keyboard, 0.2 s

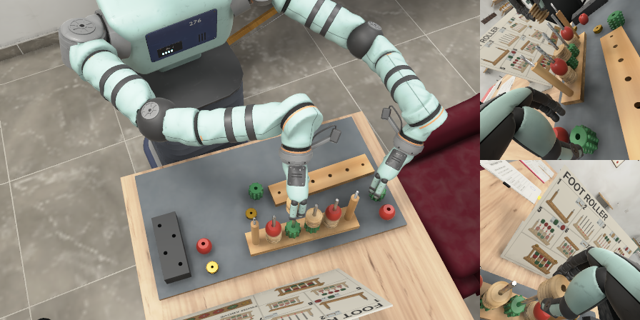R 75 892 412, 0 100 1, -10 1 -99, 30, tips 12 18 105, 18 60 105, 3 61 106. L 285 997 511, 0 100 0, 58 0 82, 46, tips 13 -10 105, 18 -68 106, 4 -68 105. Camera 1077, -5 86 51, 100 5 0

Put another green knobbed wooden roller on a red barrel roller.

R> x15 L> d3 f8 w2
